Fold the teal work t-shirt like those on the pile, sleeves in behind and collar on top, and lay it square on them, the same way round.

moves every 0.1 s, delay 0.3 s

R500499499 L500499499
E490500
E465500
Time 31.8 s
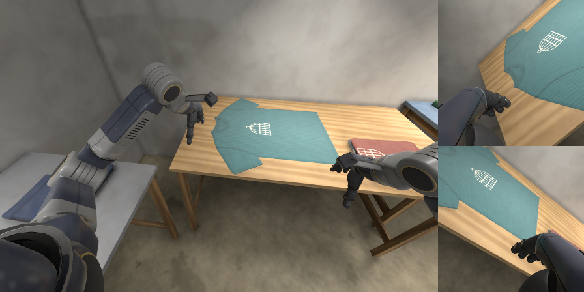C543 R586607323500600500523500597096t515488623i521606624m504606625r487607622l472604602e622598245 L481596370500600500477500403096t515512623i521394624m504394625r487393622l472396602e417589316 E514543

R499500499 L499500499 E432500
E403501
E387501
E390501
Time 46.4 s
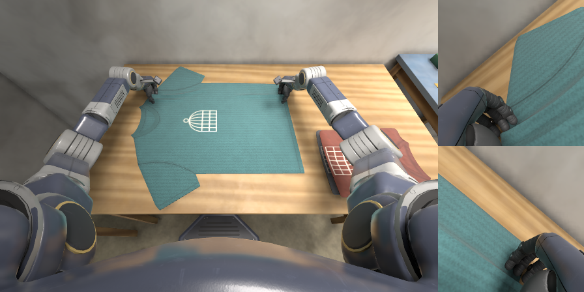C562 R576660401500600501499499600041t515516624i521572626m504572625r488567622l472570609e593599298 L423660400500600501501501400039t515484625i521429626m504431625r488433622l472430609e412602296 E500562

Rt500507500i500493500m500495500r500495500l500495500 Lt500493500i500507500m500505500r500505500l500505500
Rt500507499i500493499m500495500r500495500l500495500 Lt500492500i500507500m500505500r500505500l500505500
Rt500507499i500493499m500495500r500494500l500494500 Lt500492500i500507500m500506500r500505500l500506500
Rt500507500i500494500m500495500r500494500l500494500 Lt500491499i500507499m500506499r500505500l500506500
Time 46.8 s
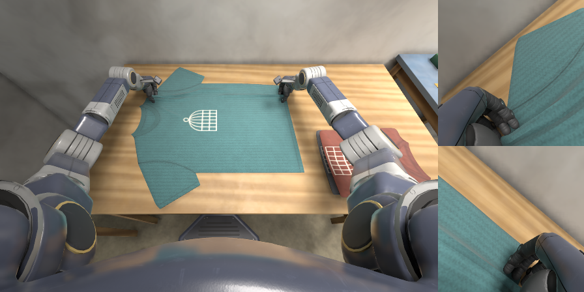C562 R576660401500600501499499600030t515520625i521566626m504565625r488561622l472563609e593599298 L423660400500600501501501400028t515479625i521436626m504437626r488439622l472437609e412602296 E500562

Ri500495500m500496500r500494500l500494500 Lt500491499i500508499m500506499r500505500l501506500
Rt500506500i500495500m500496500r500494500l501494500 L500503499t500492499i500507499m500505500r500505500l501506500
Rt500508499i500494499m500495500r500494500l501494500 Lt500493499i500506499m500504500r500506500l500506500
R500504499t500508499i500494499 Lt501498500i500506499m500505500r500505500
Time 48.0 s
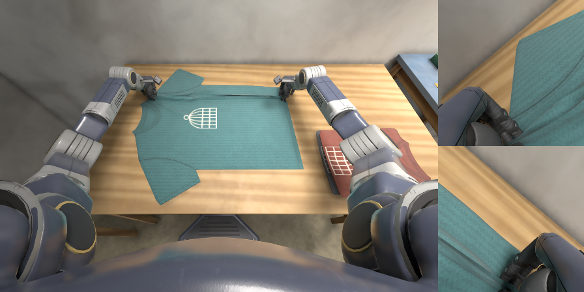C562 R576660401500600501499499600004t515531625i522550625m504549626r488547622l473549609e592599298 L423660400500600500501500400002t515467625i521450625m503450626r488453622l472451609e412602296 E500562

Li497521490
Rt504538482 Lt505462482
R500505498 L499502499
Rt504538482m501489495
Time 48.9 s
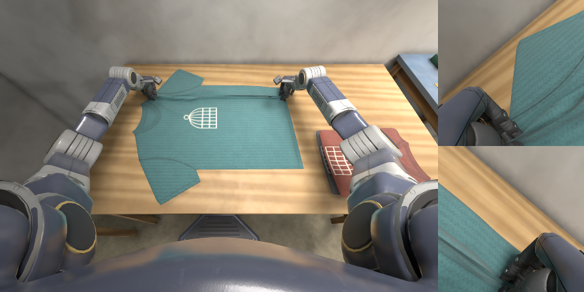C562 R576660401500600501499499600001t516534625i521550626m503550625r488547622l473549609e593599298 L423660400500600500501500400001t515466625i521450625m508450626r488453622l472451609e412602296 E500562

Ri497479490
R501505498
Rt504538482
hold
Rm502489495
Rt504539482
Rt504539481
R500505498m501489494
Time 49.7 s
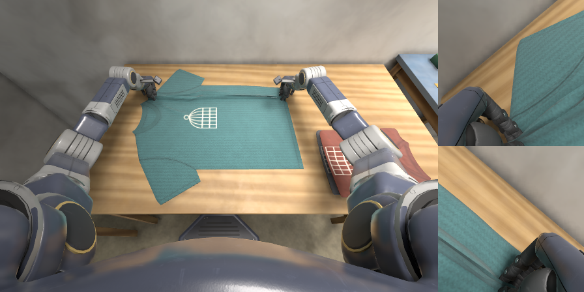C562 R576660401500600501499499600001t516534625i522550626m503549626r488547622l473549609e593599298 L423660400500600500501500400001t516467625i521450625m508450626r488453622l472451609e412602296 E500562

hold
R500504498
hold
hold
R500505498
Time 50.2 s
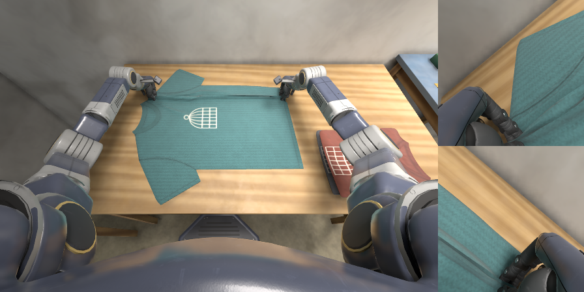C562 R576660401500600501499499600001t516534625i522550626m507549626r488547622l473549609e593599298 L423660400500600500501500400001t516467625i521451625m508450626r488453622l472451609e412602296 E500562

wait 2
R500502498 L500499499
R500498498 L500495499
R500490499 L499488499
R500482499 L499481499
R500476498500500500500 L500476499
R500473498 L500473499
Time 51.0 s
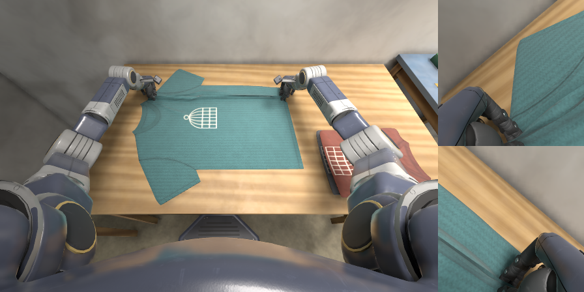C562 R576659400500600500499500600001t517534625i522550626m507549626r488547622l473549609e593599297 L423659399500600500501500400001t516466625i521450625m508450626r488453622l472451609e411602295 E500562

R500472500 L500472499
R501472500501500500500 L500473500501500500500
R501473500502500500500e507489501 L500473500502500500500
R501473500503500500500 L499472500503500500500
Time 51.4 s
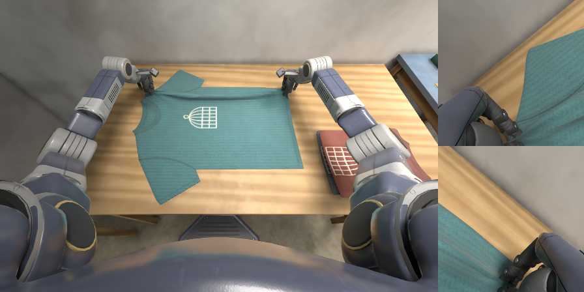C562 R576648400500600500499500600001t517534625i522550626m507549626r488547622l473549609e596596298 L423648399500600500501500400001t516466625i521450625m508450626r488453622l472451609e409599296 E500562

R500472500504500500500 L499472500505500500500e493492500
R500472500506500500500 L499473500505500500500
R501473500506500500500 L500473500506500500500
R501474501506500501500 L500474500507500500500
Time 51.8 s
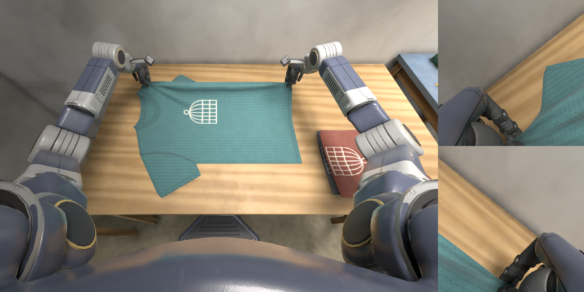C562 R576637401500600504499496600001t517534625i522550626m507549626r488547622l473549609e599592297 L423636400500600504501504400001t516466625i521450625m508450626r488453622l472451609e406596295 E500562

R501476501507500500500 L499477501507500500500
R500480500506500500500 L499480501506500500500
R500486500504500500500 L499485500504500500500
R501491500503500500500 L500491499503500500500
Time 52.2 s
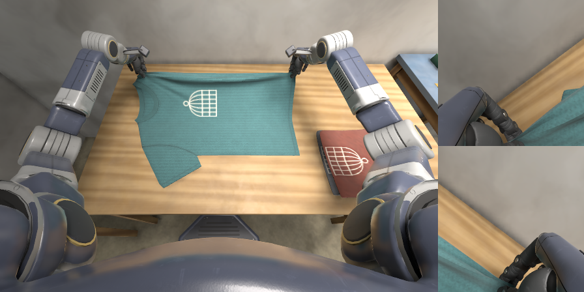C562 R577625402500599513500487599001t516534625i522550626m507550626r488547622l473549609e602591295 L423625401500599514501514401001t516466625i521450625m508450626r488453622l472451609e403595293 E500562

L500496499
R500498499
hold
hold
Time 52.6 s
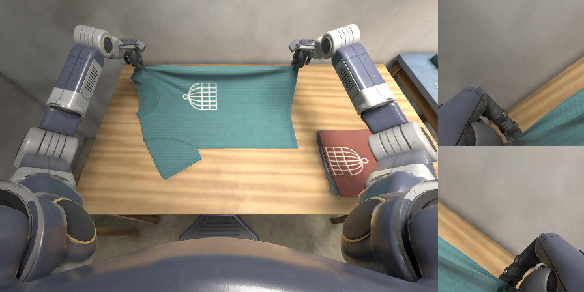C562 R577620403500598519500481598001t516534625i522550626m507550626r488547622l473549609e603591294 L422619402500598520501520402001t516466625i521450625m509450626r488453622l472451609e403595293 E500562

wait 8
R500497499501500500500 L500497499
R500495499 L500494499501500500500
R500492499502500500500 L500491500502500500500
R500488500503500500500e503494501 L500488500502500500500
R500484500503500500500 L500485500503500500500e497493502
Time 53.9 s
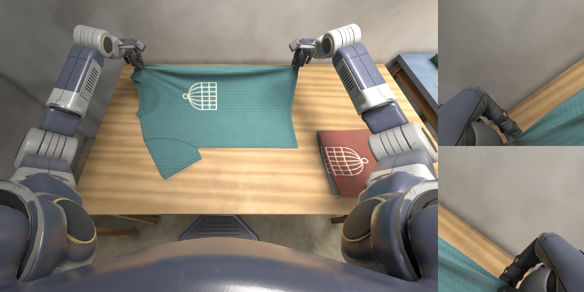C562 R577619403500598520500480598001t516534625i522550626m507550626r488547622l473549609e603591294 L422619402500598520501520402001t516466625i521450625m509450626r488453622l472451609e402595293 E500562

R500481501503500500500 L500482500503500500500
R500479501504500500500 L499479501504500500500
R500476501504500500500 L499476502505500500500
R501472502505500500500 L500472503505500500500
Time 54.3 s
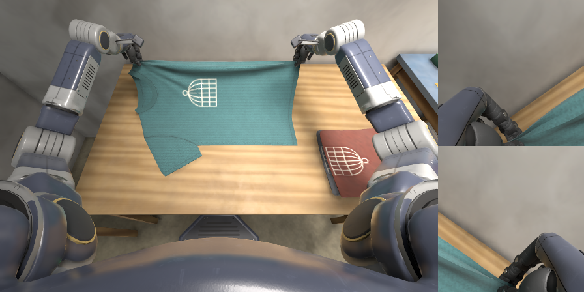C562 R577613404500597523500477597001t516534625i522550626m507550626r488547622l473549609e604588294 L422613403500597523501523403001t516466625i521450626m509449626r488453622l472451609e401593293 E500562

R500469503506500500500 L500470503505500500500
R500468504506500500500 L500468504505500500500
R500467504506500500500 L500467504506500500500
R500467504506500500500e501485505 L500467504506501500500e498486506
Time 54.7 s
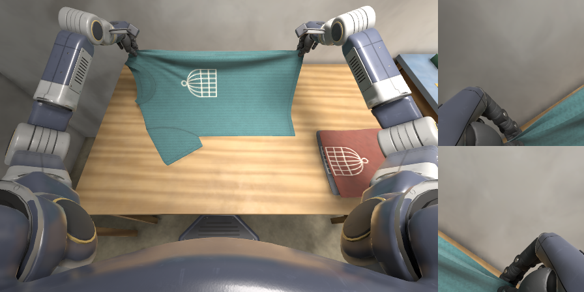C562 R577602405500595530499470595001t516534625i522550626m507550626r488547622l473549609e605585295 L422602404500595530501530405001t516466625i521450626m509449626r488453622l472451609e401590294 E500562

R500467504505499500500 L500467505506501500500e498484506
R501467505505500500500 L500467505506500500500
R500467505506500500500 L501467505506500500500
R500466505506500500500 L500467505505500500500
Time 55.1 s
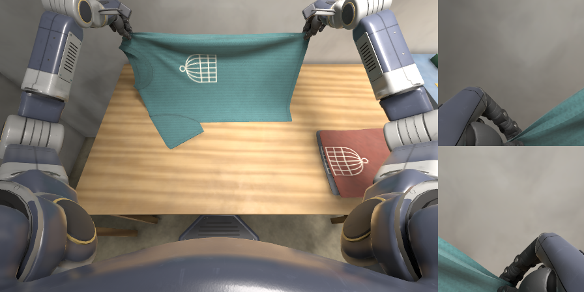C562 R577588408500592538499462592001t516535625i522551626m507550626r488547622l473549609e606579297 L422588407500593538500538407001t516466625i521450626m509449626r488453622l472451609e400584296 E500562

R499467505506500500500 L499467505505500500500
R500467506506500500500 L500467506506500500500
R500467506506500500500e496483508 L500467506506500500500
R500467506506500500500 L500467506506500500500e503481508
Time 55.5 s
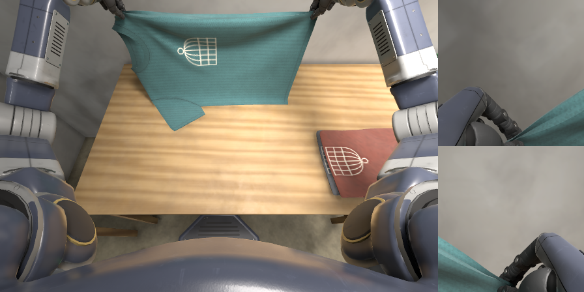C562 R577573411499589546499454589001t516535625i522551626m507550626r488547622l473549609e605574300 L422573410500589545500545411001t516466625i521450626m509449627r488453622l472451609e400578299 E500562

R500468506505500500500 L500467507505500500500
R500467507505500500500 L500468507505500500500
R500467508505500500500 L500468508505500500500
R500469508505500500500 L500469508505499500500
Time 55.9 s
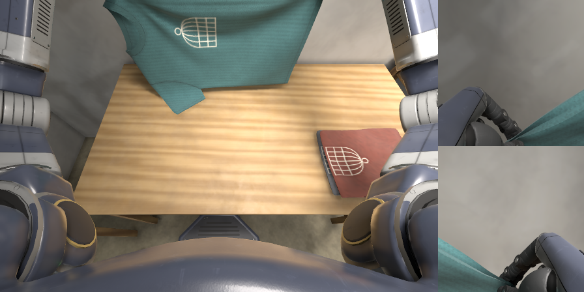C562 R577558415499585553499447585001t516535625i522551626m507550626r488547622l473549609e603567302 L422558414500585552500552415001t516466625i521449626m509449627r488453622l472451609e402570302 E500562

R500470507505500500500 L501470507505500500500
R500473506505500500500m498488493 L500473507505500500500
R500475506504500500500e491484506 L500475506504500501500
R500479505503500500500 L499479505503500501500
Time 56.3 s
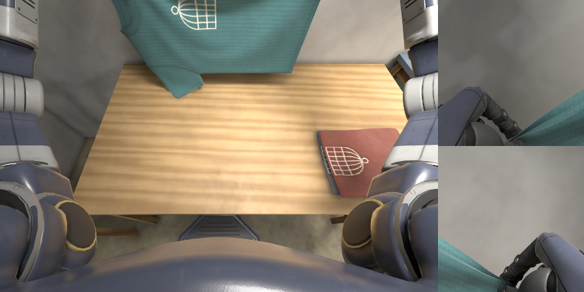C562 R576544419499581559499441581001t516535625i522551626m507550626r488547622l473549609e599560306 L422544419500581558501558419002t516465625i521449626m509449627r488453622l472451609e405563306 E500562

R500482504503500500500 L500482504503500500500
R500485503503500500500t504538481i497478489 L500485503503500500500
R500488502 L500488502502500500500
R500491501 L500490501502500500500
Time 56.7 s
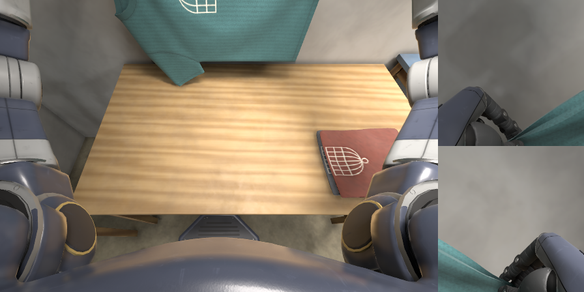C562 R576534423499578563499437578000t516535625i522551626m503550626r488547622l473549609e596554308 L422535422499578562500562422002t516465625i521449626m509449627r488453622l472451609e409557308 E500562

R500494500501501500500 L500493500
R500496499
R500498499501500499500
R501499498
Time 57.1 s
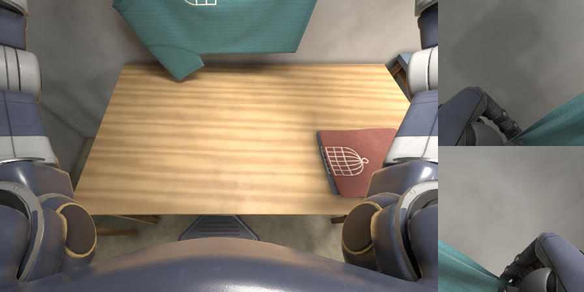C562 R576530424499577564499436577000t516536625i521552626m502550626r488547622l473549609e594552308 L422530424500577564500564423002t516465625i521449626m509449627r488453622l472451609e410554309 E500562

R501500498500500500500
hold
hold
R500499497
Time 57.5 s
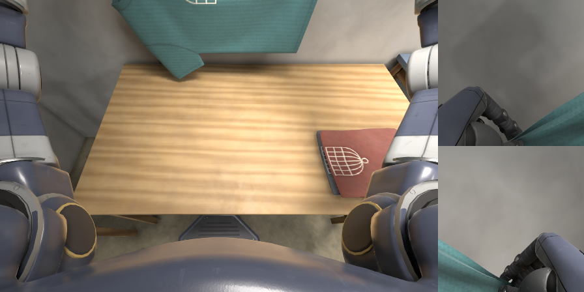C562 R576529425500576565499435576000t516536625i521552626m502550626r488547622l473549609e594552308 L422529424500576564500564424002t516465625i521449626m509449627r488453622l472451609e411554309 E500562

L500499497
R500499497
hold
hold
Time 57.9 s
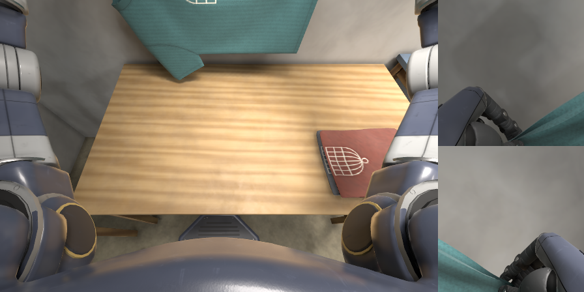C562 R576529424500576565499435576000t516536625i521552626m502550626r488547622l473549609e594552308 L422530424500576564500564424002t516465625i521449626m509449627r488453622l472451609e410554309 E500562

hold
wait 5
Le507503505
Le515510510
Le518512511
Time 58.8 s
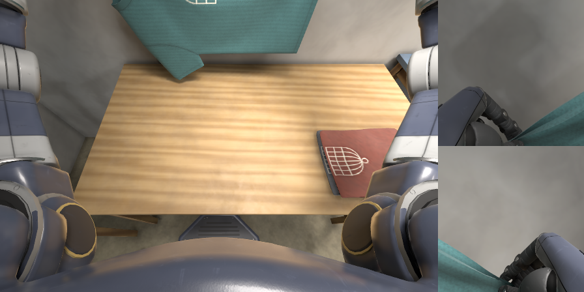C562 R576529424500576565499435576000t516536625i521552626m502550626r488547622l473549609e594552308 L422529424499576564500564424002t516465625i521449626m509449627r488453622l472451609e410554309 E500562

Le519511510
Le520509510
Le521507510
Le520505509
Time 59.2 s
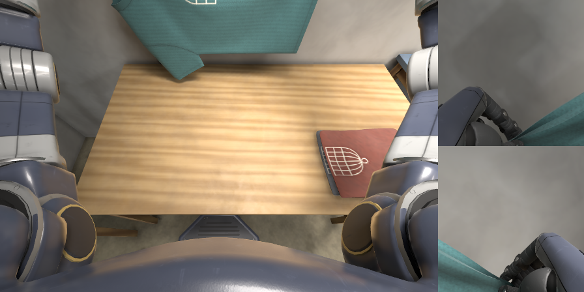C562 R576529424500576565499435576000t516536625i521552626m502550626r488547622l473549609e594552308 L422529424500576565500565424002t516465625i521449626m509449627r488453622l472451609e417559312 E500562

Re497500503 Le521504508
Le522502507
Le522501506
Le522499506
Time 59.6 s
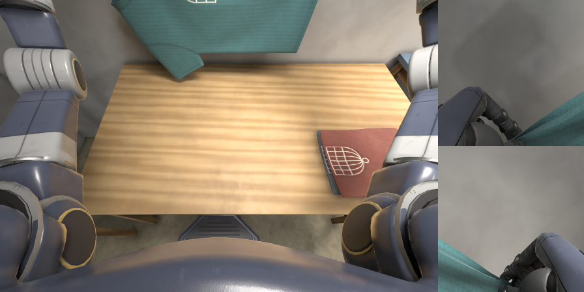C562 R576529424500576565499435576000t515536625i521552626m502550626r488547622l473549609e594552309 L422529424500577564500564423002t516465625i521449626m509449627r488453622l472451609e425562316 E500562

Le521497505
R499499497e500497500 L500499497500499500500
R499501495 L500501495
R500501493 L499501492
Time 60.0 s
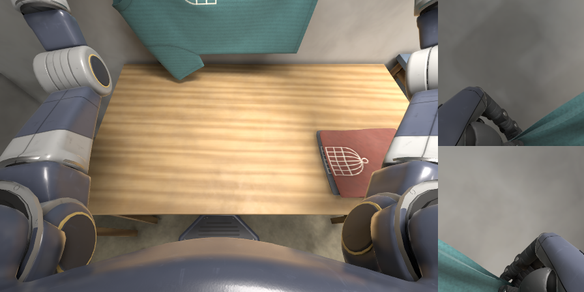C562 R576529424500576565499435576000t515536625i521552626m502550626r488547622l473549609e594552308 L422529424500576565500565424001t516465625i521449626m509449627r488453622l472451609e435563318 E500562

R500503491 L499503491
R500504490 L499503490
R500505488 L499505488
R500506486 L500506485
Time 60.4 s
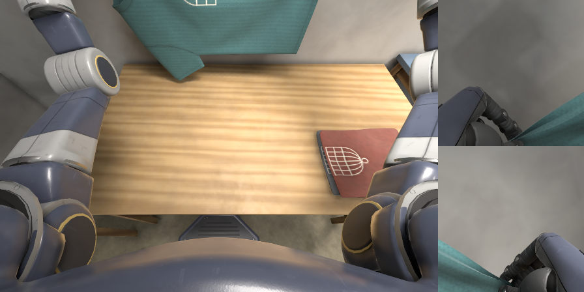C562 R576531422500576565499435576000t515536625i521552626m502550626r488547622l473549609e597553307 L422531421499577564501564423001t516465625i521449626m509449627r488453622l472451609e436566319 E500562

R501507484 L500507483
R500508483 L499508482e497517497
R500511481 L499510481e495518496
R500512480 L499512479e500521495
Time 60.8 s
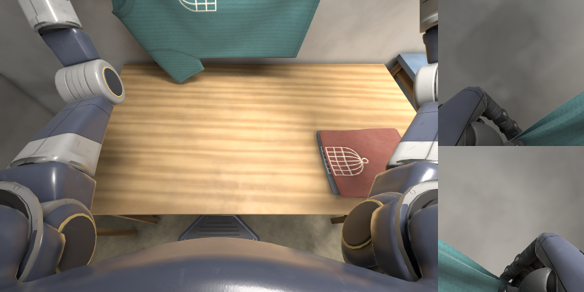C562 R577534417500576565499435576000t515536625i521552626m502550626r488547622l473549609e601557304 L422534416499577564501564423002t516465625i521449626m509449627r488453622l472451609e436572318 E500562

R500514478 L500514478e501521495
R500516477499500500500 L500516477
R500517476 L500517476
R499517476e511516485 L499518475
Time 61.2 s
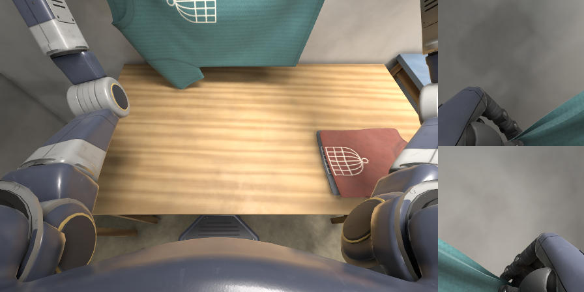C562 R577539409500576565499435576000t515536625i521552626m502550626r488547622l473549609e607564299 L422539407499576564501564424002t516465625i521449626m509449627r488453622l472451609e435582316 E500562

R499518476e510516485 L499518476
R500519476e509518484 L499518476
R500520476 L500520476
R500519477 L500520477
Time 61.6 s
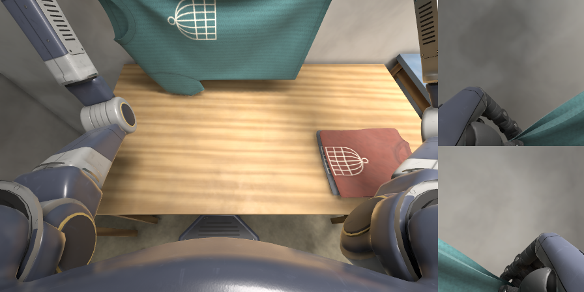C562 R577547398500576565499435576000t515536625i521552626m502550626r488547622l473549609e612572292 L422547397499576565501565424002t516465625i521449626m509449627r488453622l472451609e435593311 E500562

R500520477 L499520478
R500520477 L499519477
R499520477 L499520477
R499520477e503518481 L499520477
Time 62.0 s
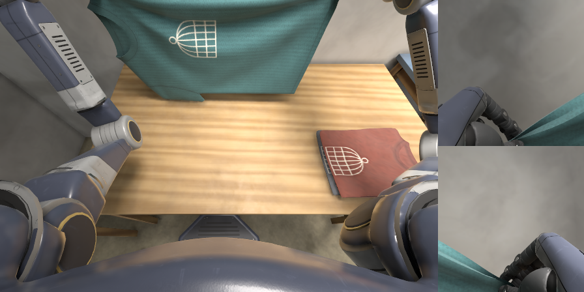C562 R577557389500576565500435576000t515536625i521552626m502550626r488547622l473549609e615581284 L423557387499576565501565424002t516465625i521449626m509449627r488453622l472451609e436604305 E500562

R500520478 L499520477
R500519478 L500520477
R499520477 L500520478
R500520477 L499520478
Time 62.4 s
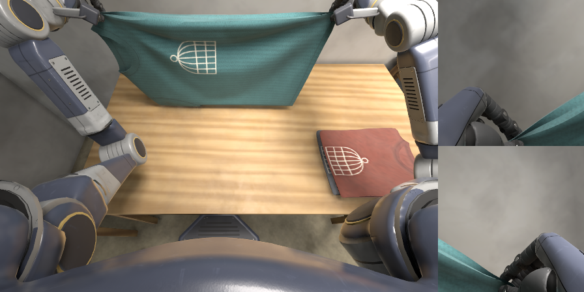C562 R577566379500576565500435576000t515536625i521552626m502550626r488547622l473549609e617590275 L423566377499576565501565424002t516465625i521449626m509449627r488453622l472451609e438613298 E500562

R500519477 L499520477
R500519477e496518475 L500520477
R499520477 L500520477499500499500
R499520477 L499520477
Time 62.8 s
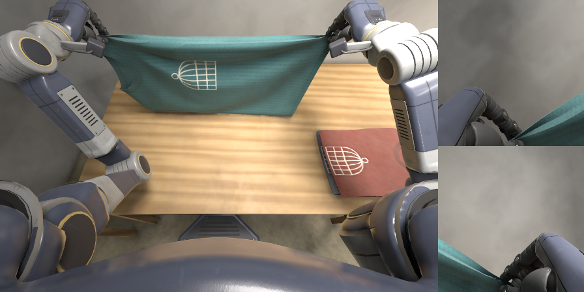C562 R577575369500576565500435576000t515536625i521552626m502550626r488547622l473549609e615600265 L423575368499576564501564424002t516465625i521449626m509449627r488453622l472451609e439622288 E500562

R500520478499500500500 L499520477
R500521478 L499520478
R500521477499500500500 L500520478499500500500
R500520477499499500500 L500520478
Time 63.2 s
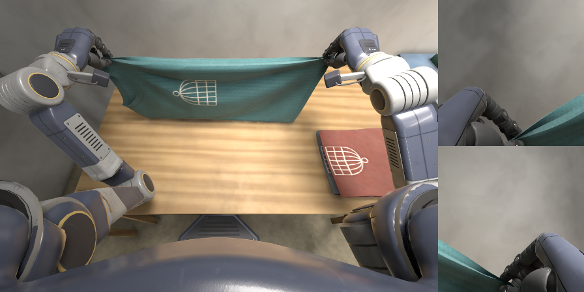C562 R577584360500577564500436577000t515536625i521552626m502550626r488547622l473549609e611609253 L423584358500577564501564423002t516465625i521449626m509449627r488453622l472451609e442629276 E500562

R500520478e484512469 L499521477
R500520478499500500500e482511468 L499521477499500500500
R500520478e475513470 L500519479
R500515484499500500500e458525486 L500514484
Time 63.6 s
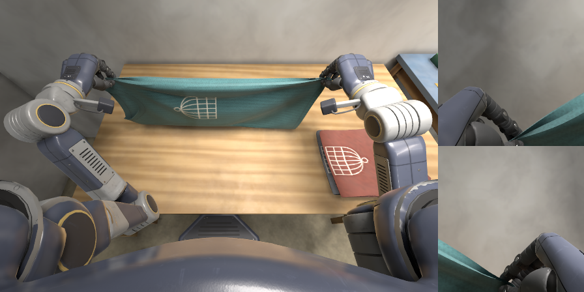C562 R577594350499577564499436577000t515536625i521552626m502550626r488547622l473549609e603617239 L423594349499577563501563423002t516465625i521449626m509449627r488453622l472451609e446634261 E500562

R500508490e438535507 L499510489
R500505493e423535522 L499508492
R499508492e420526525 L499508493499500500500
R499509490e433513520 L499507492
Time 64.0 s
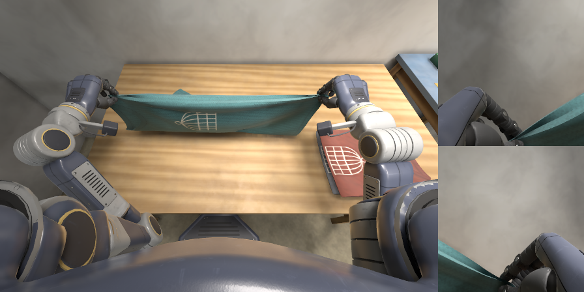C562 R577601344499578563500437578000t515536625i521552626m502550626r488547622l473549609e583629233 L423600342499578563501563422002t516465625i521449626m509449627r488453622l472451609e449636250 E500562

R500510487499500500500 L499509488
R501513484 L500513483
R500516481e437491516 L500516481499500500500
R499519479499500499500e451488505 L500519480
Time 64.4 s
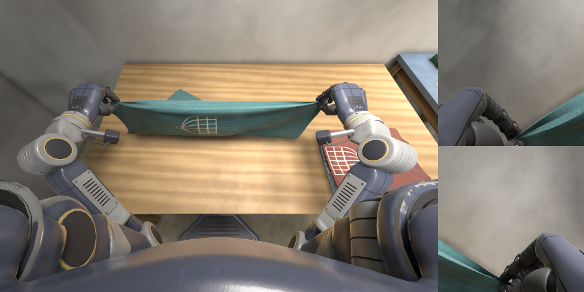C562 R577605339499578562500438578000t515536625i521552626m502550626r488547622l473549609e551636242 L423605338499579562501562421002t516465625i521449626m509449627r488453622l472451609e452636242 E500562

R499521478e461486497 L500520479
R501521478499500500500e470487494 L501520477
R501521477498500500500e477489491 L501520477499500500500
R502522477e480490492 L501521478
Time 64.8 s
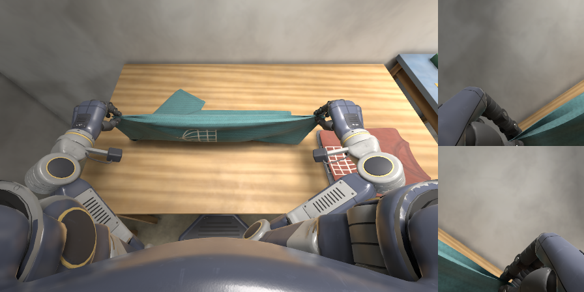C562 R577613331499579562499438579000t515536625i521552626m502550626r488547622l473549609e526631246 L423613330499579561501561421002t516465625i521449626m509449627r488453622l472451609e458633227 E500562

R501521478498500500500e480489498 L500521479499500500500e510483467
R501521478 L500521478498501500500e502480464
R501521478498500500500 L500521478e501478465
R500521478e489493495 L500520478499500500500e499476466
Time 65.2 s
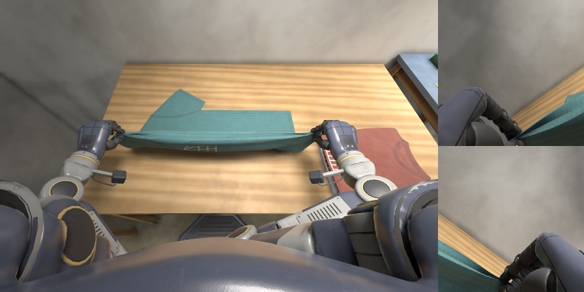C562 R577623321499580560499440580000t515536625i521552626m502550626r488547622l473549609e516625244 L423622320499580560502560420001t516465625i521449626m509449627r488453622l472451609e464626212 E500562

R501520478498500500500e492494492 L501520478498500500500e499476469
R501520478 L501521478e500477474
R500521479498500500500 L500521479499500500500e499476476
R500522480 L500521479e499478479
